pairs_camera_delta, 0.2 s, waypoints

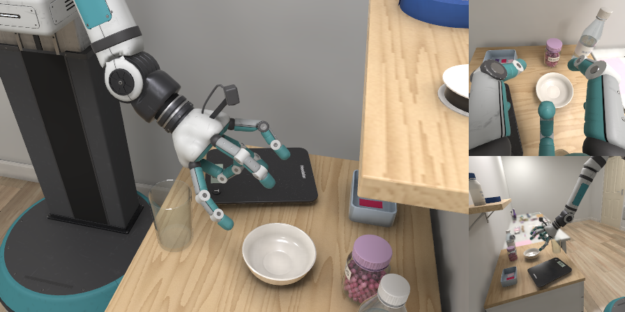R 31 43 714, 75 66 7, -66 74 6, 96, tips 0 -65 147, 63 -20 147, 48 67 146, 12 -17 93, -78 -25 147. Camera 614, -1 -79 -62

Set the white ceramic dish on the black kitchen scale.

position x=+33 y=+39 z=-7 rotation rx=+5.8 ry=+3.6 rz=+5.5 grip=-1 thumb thumb_x=+0 thumb_y=-1 thumb_z=+0 index index_x=+0 index_y=-1 index_z=+0 middle middle_x=+1 middle_y=+1 middle_z=+0 ring ring_x=+0 ring_y=+0 ring_z=+1 little little_x=+0 little_y=-1 little_z=+0
